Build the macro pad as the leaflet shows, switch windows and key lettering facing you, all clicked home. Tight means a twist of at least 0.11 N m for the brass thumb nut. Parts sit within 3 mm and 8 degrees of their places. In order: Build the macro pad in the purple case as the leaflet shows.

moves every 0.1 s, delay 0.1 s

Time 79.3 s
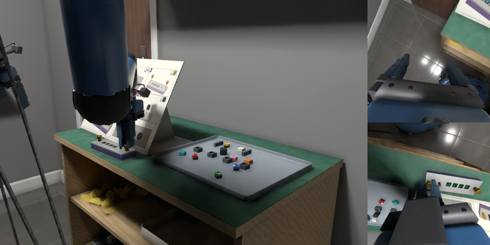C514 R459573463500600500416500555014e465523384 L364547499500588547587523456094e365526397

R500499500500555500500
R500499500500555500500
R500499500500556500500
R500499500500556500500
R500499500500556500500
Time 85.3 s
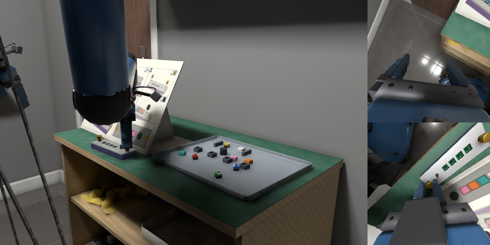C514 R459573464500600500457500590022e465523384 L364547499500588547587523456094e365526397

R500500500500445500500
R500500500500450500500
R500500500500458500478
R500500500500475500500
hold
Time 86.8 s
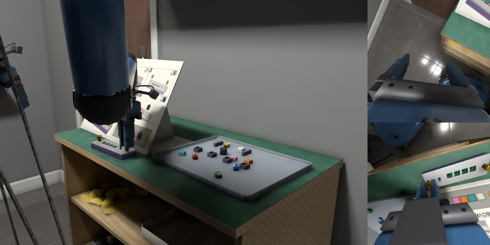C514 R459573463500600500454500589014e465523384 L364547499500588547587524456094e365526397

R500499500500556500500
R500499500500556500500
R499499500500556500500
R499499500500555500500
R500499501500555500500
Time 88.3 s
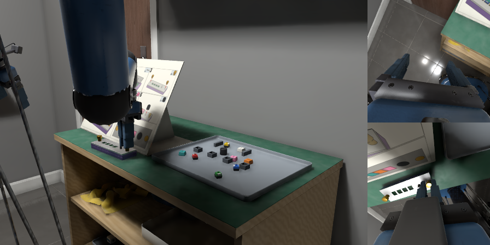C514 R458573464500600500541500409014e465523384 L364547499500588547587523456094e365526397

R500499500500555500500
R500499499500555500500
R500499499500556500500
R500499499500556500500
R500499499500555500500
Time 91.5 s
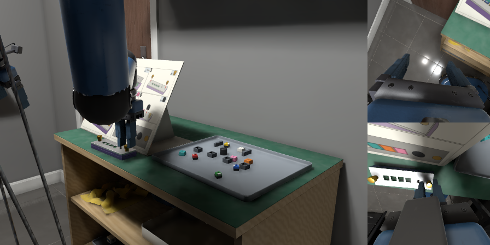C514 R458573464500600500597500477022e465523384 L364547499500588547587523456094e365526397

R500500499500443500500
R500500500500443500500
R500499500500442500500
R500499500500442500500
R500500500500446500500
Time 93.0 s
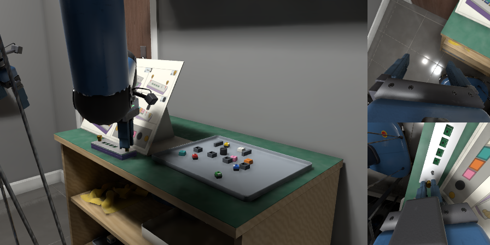C514 R458573463500600500538500592014e465523384 L364547499500588547587523456094e365526397

R500500500500551500500
R500501500500554500500
R500501500500556500500
R500501500500556500500
R500501500500556500500
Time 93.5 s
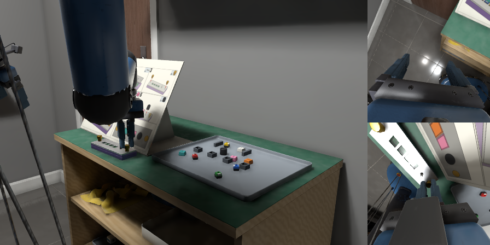C514 R458573464500600500599500515014e465523385 L364547499500588547587524456094e365526397

R500502500500556500500
R500502500500556500500
R500502500500557500500
R500502500500557500500
R500502500500556500500
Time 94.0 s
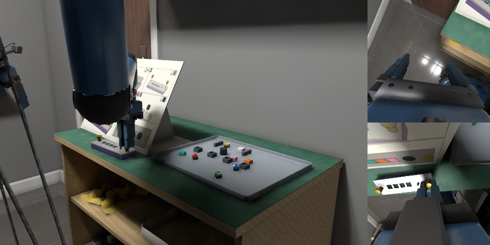C514 R459573464500600500561500420014e465523385 L364547499500588547587524456094e365526397

R500502500500556500500
R500502500500557500500
R500502500500557500500
R500502500500557500500
R500501500500556500500
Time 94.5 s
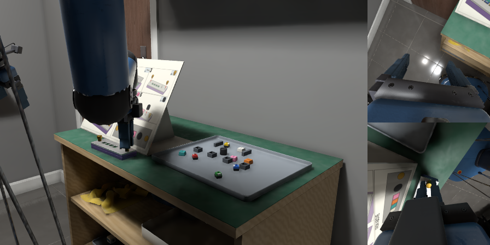C514 R459573463500600500460500408015e465523384 L364547499500588547587524456094e365526397

R500501500500553500500
R500501500500548500500
R500501500500535499500
R500501500500516499500
R500500500500504500500
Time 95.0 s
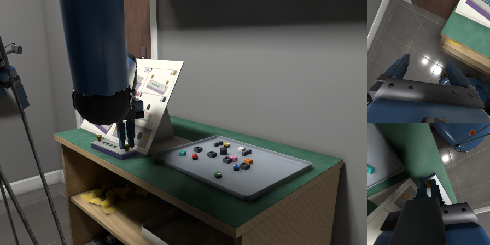C514 R458573464500600500410500457014e465523384 L364547499500588547587524456094e365526397

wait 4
R500501500
hold
hold
R500501500500500500510
R500501500500500500507
hold
hold
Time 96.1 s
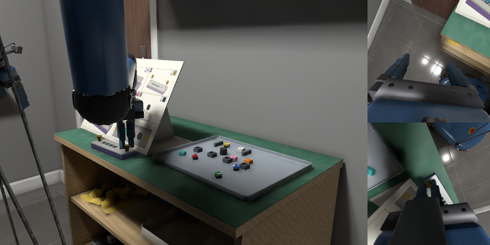C514 R458573463500600500409500458017e465523384 L364547499500588547587524456094e365526397

hold
hold
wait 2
R500493500
R501485500501500500488
R503476500507497501500
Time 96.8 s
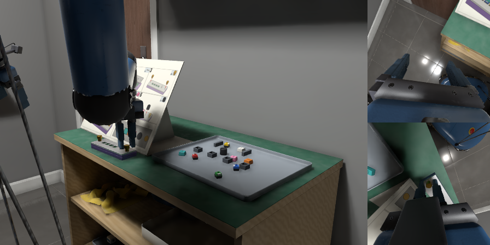C514 R458572464500600501409500458021e465523384 L364547499500588547587524456094e365526397

R507470501515493500500
R517473500524486498500
R527480498529478494500
R539488495524470486500
R548495493515465478500
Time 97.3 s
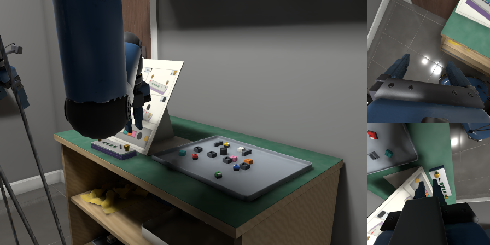C514 R468559463500593537425524439011e466526362 L364547499500588547587523456094e365526397

R553499496505464475500
R554500499498464474500
R551504499486464480500
R545510496472467489500
R538514495468473497500
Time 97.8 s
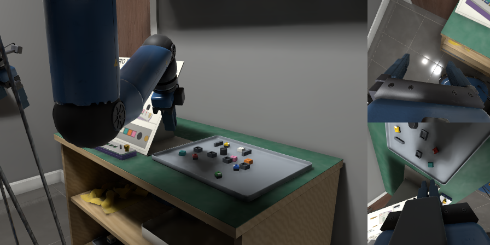C514 R495559461509593535493536407009e468525370 L363547499500588547587523456094e365526397

R532517494470480503500
R524516494479489505500
R515512496491496503500
R507507498
hold
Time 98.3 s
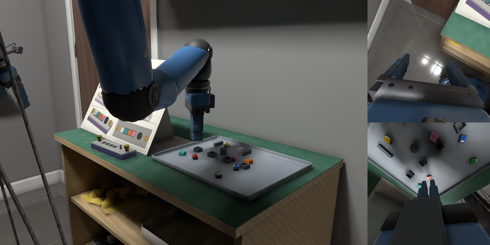C514 R509568458500600500518500402009e476522386 L364548499500588547587524456094e365526397

R501499500
hold
hold
hold
hold
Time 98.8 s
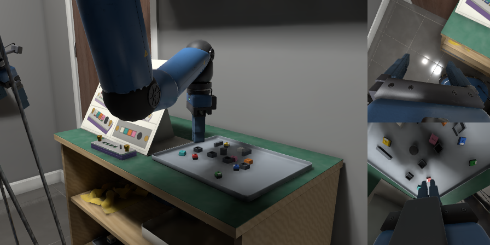C514 R509568458500600500517500402009e476522386 L364548499500588547587523456094e365526397

hold
R498503499
R497507500
R495512500499500500500
R494516499
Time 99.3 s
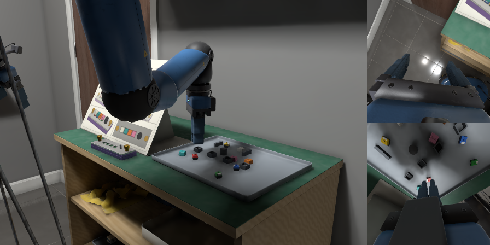C514 R508570458500600500517500402009e476523386 L364547499500588547587523456094e365526397

R495516499
R497513499
R499509500
R500507500
hold
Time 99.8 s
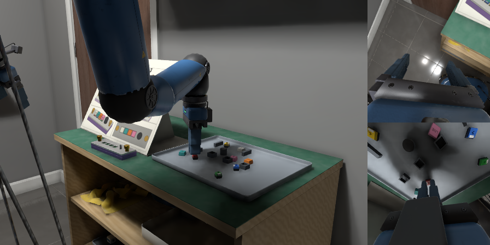C514 R507577458500600499517499402009e475523385 L364547499500588547587524456094e365526397

hold
R500500500500500500491
hold
hold
hold
hold
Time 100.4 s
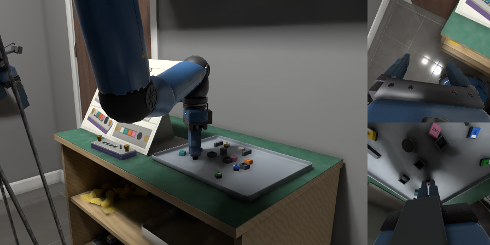C514 R507578458500600499517499402003e475523385 L364547499500588547587523456094e365526397

hold
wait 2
R500493500
R500485499501500500500
R499472498504498499500
R496463495508495496500
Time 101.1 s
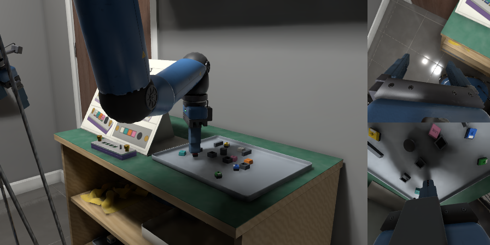C514 R507573458500600501518501402003e474523384 L364548499500588547587523456094e365526397

R492466487513487493500
R486474478517478490500
R481484473517472486500
R476492474516469485500
R468497486512468487500
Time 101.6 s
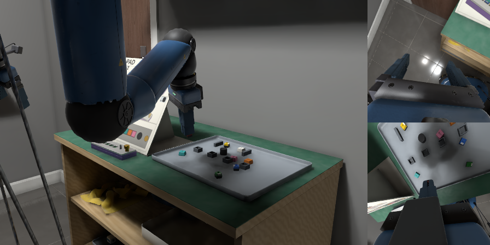C514 R499559448512595530553519418003e463525356 L364547499500588547587523456094e365526397

R461499501507468489500
R456500518503464489500
R452500531501459488500
R451500538500456486500
R452500541500455486500
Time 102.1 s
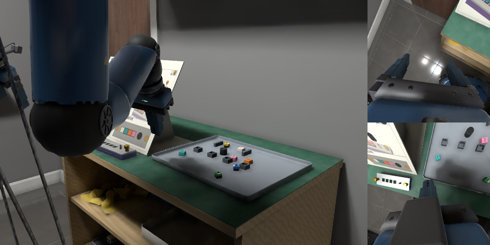C514 R476558455506589546596507474003e465525353 L364547499500588547587524456094e365526397

R453501540495455486500
R454502538488456486500
R456505534479458487500
R458509529473462489500
R461512524475472493500
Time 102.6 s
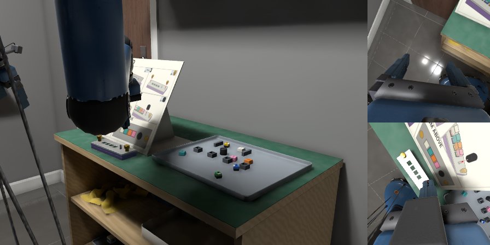C514 R452560475497597524583489554003e462522389 L364547499500588547587524457094e365526397

R466515519481484496500
R476514511490493498500
R487510505
R495506501500500500500
hold
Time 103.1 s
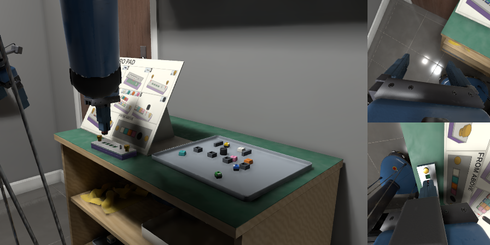C514 R438567483500600500568500573003e456515405 L364548499500588547587523456094e365526397

hold
hold
hold
hold
hold
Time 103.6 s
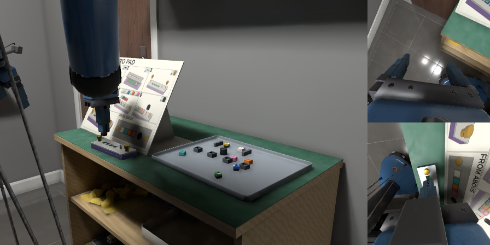C514 R438568483500600500569500573003e456515405 L364548499500588547587523456094e365526397

R500503500
R500508500
R500511500
R500513499
R500511500
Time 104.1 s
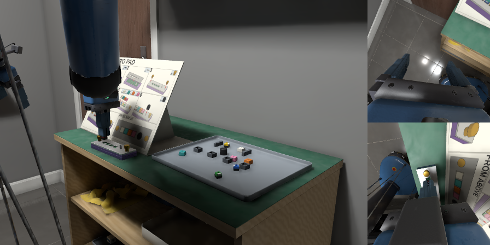C514 R438572483500600500569500573003e456515405 L364547499500588547587523456094e365526397

R500509500
R500507500
R500507499
R500508500
R500511500
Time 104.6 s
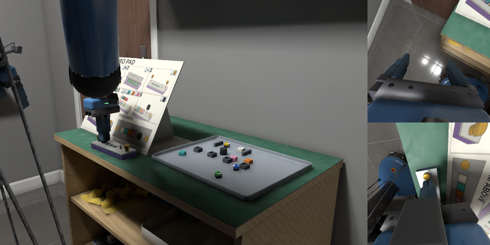C514 R438575483500600500569499573003e456515405 L364547499500588547587524457094e365526397

hold
hold
hold
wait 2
R501507499
R501504499
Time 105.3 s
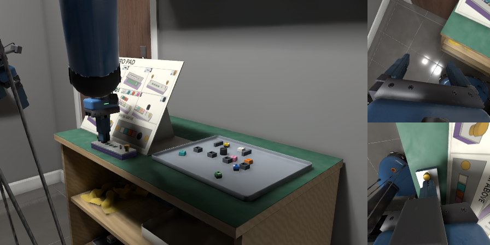C514 R438575483500600500569499573003e456515405 L364547499500588547587524457094e365526397

R501502500
R500500500500500500511
hold
R500499500
hold
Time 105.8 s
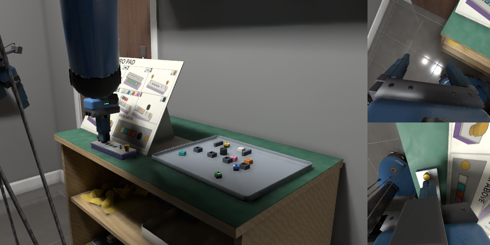C514 R438575483500600500569500573012e456516405 L364547499500588547587524456094e365526397

hold
hold
R500493499
R501486499500500501495
R505477497502500501500
R511471494506501501500
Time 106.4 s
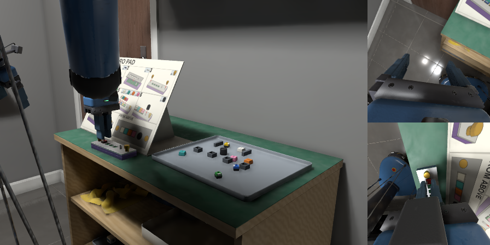C514 R438570483499600501569500573014e457516404 L364547499500588547587523456094e365526397

R522473488513505503500
R533480481520508504500
R542487475525512505500
R548492471526516505500
R551495470519518503500
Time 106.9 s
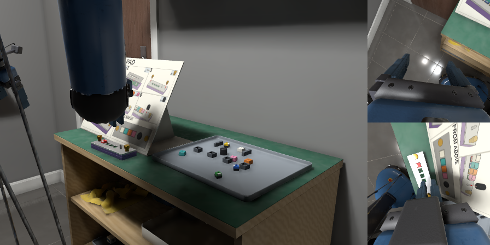C514 R455559473495594534579483558007e466525372 L364547499500588547587523456094e365526397

R553498470510518501500
R555500472504518500500
R557501474501518499500
R559501477499519499500
R561501479498519499500
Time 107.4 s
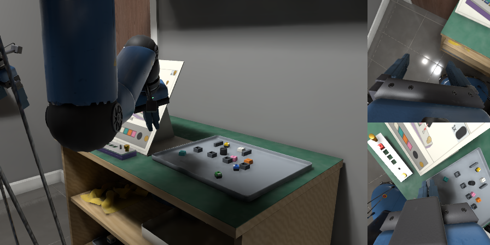C514 R484558458508588546594478526008e464525354 L364547499500588547587523456094e365526397

R561501480493518501500
R561503481486518504500
R559506481479518509500
R557509480475517512500
R550512481479512512500
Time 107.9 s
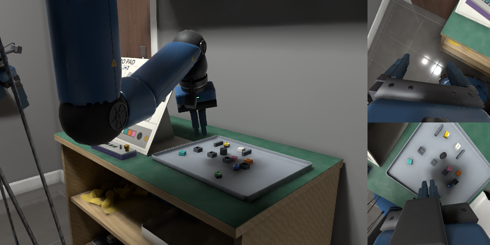C514 R516560447510597520599490498008e472525373 L363547499500588547587523456094e365526397

R542515483485506509500
R529515487491503505500
R516511492
R506506497
R502502499
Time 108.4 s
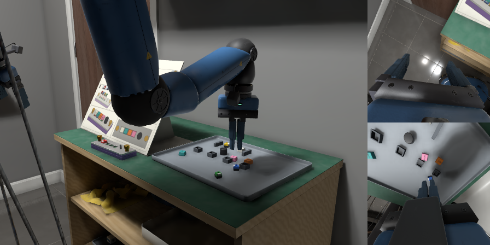C514 R533567440499600500599501490008e481523381 L364547499500588547587524456094e365526397

hold
hold
hold
hold
hold
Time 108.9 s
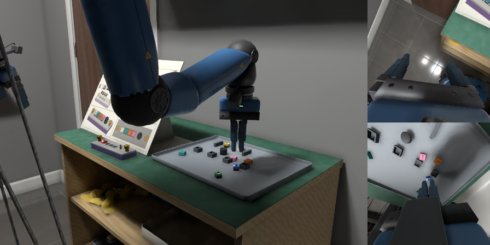C514 R533568440500600500599500490008e481523381 L364547499500588547587524456094e365526397

R499502499
R499506498
R499512495
R499516494
R499516495
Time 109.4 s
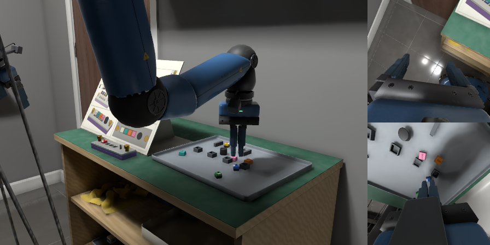C514 R533573438500600500599500490008e479523379 L364547499500588547587523456094e365526397

R500513497
R500510499
R500507500
hold
hold
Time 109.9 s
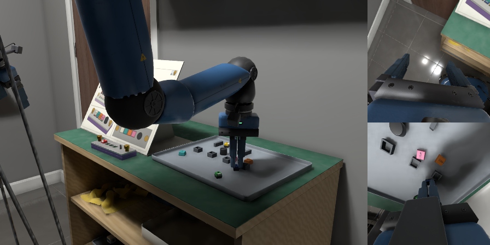C514 R533578437500600500599500490008e479524378 L364547499500588547587523456094e365526397

R500500500500500500492
hold
hold
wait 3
R500493500
R499485500
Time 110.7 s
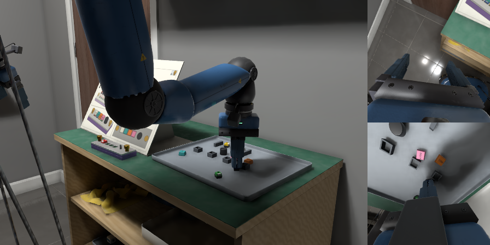C514 R532577437500600500599500490003e479524378 L364547499500588547587524456094e365526397

R496474501502499498500
R490467502505498496500
R477468505510495492500
R464474507515492488500
R452483509520487486500
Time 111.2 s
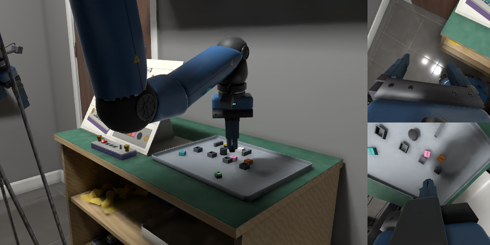C514 R526562439509599511599491495003e470525369 L364547499500588547587524456094e365526397

R444489511521483487500
R440494512516482492500
R439498513510482497500
R439500517505481500500
R440501521502481502500
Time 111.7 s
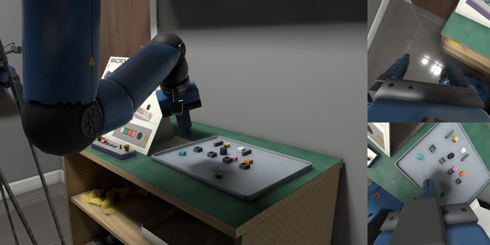C514 R494558446516589542595474520003e461524347 L363547499500588547587524457094e365526397

R443501527501481502500
R445501532500481501500
R448501536494481500500
R452503538486482499500
R455506538477483498500
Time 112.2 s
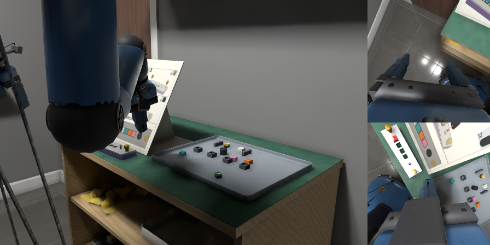C514 R465558462500592540582477552003e466526366 L364547499500588547587524457094e365526397

R456509535473484497500
R460512530476489498500
R466515523483494498500
R476514513491498499500
R486510506
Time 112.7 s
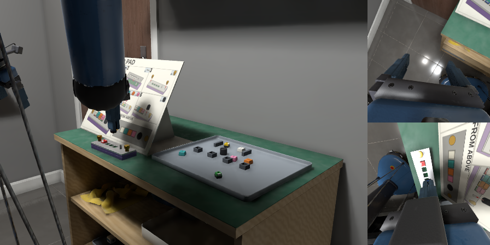C514 R444565478500600500568500573003e459518401 L364548499500588547587523456094e365526397

R495506502
hold
hold
hold
hold
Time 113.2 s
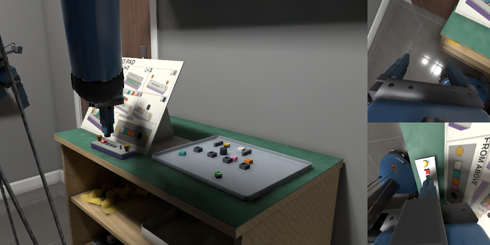C514 R442568479500600500569500573003e458517402 L364547499500588547587524456094e365526397

hold
hold
R500503500
R500507500
R500511500
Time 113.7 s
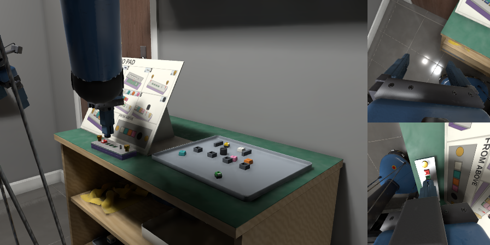C514 R442569479500600500569500573003e458517401 L364547499500588547587524456094e365526397

R500513500
R500511500
R500508499
R500507499
R500509500
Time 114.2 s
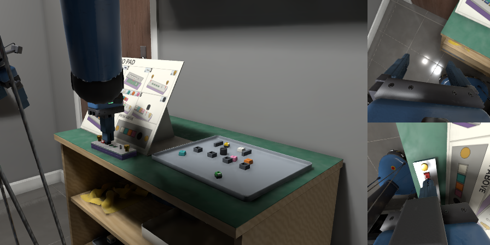C514 R442574479500600500569500573003e458518401 L364547499500588547587524457094e365526397

R500510501
R500509500
R500510500
hold
hold
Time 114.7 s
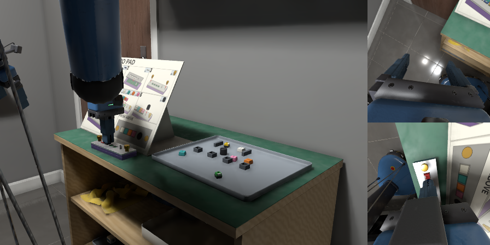C514 R442575479500600500569500573003e458517401 L364547499500588547587524457094e365526397

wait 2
R500507500
R500504500
R500501500
R500500501500499500511
R500499501
R500499501500500500500
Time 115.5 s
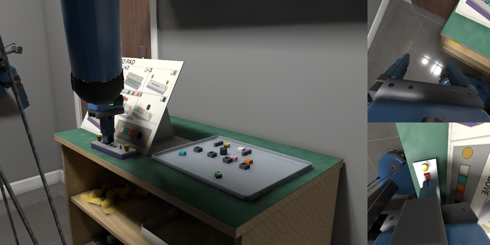C514 R442575479500600500568500573006e458518401 L364547499500588547587524456094e365526397

hold
hold
hold
R500493499
R501485499501500500495
R504475497503501500500
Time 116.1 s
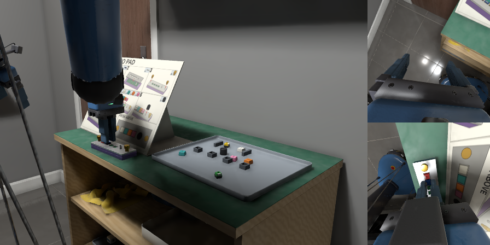C514 R442572479500600500568500573014e458518401 L364547499500588547587523456094e365526397

R510469493506502501500
R522473485514507503500
R534480477521514505500
R543488472525520506500
R549494472525523506500
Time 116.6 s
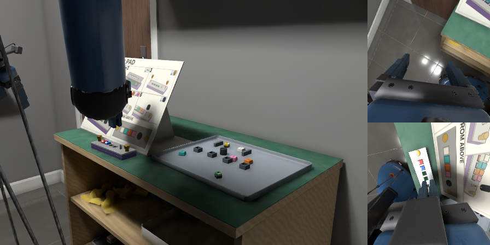C514 R453559472497597526579487560008e465525376 L364548499500588547587523456094e365526397

R554497478518525504500
R558499486510526503500
R561500495505526503500
R563501503502526504500
R563501510502526504500
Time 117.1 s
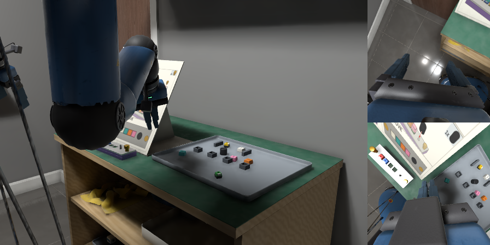C514 R484558464508588547598484513008e465526361 L364547499500588547587523456094e365526397

R563501515502526504500
R561503517496526507500
R557505519489525511500
R550507520483523512500
R542509520479520513500
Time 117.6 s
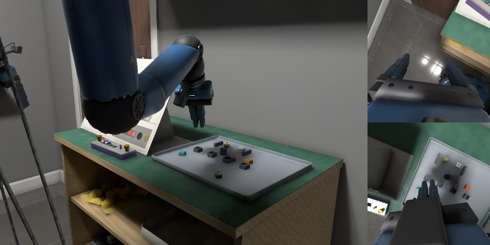C514 R516560472514593533595497468008e477522386 L364547499500588547587524456094e365526397

R535509520480516512500
R528510520485510509500
R523511520488506506500
R516509517493503503500
R510507513497501501500
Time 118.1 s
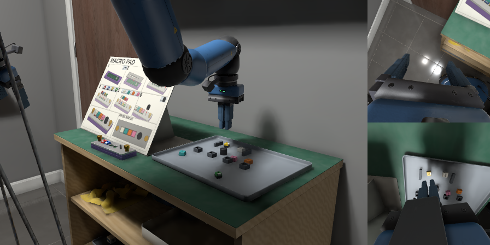C514 R533566483501600501585500448008e494505414 L364547499500588547587524456094e365526397

R504505507
hold
hold
R500500499
hold
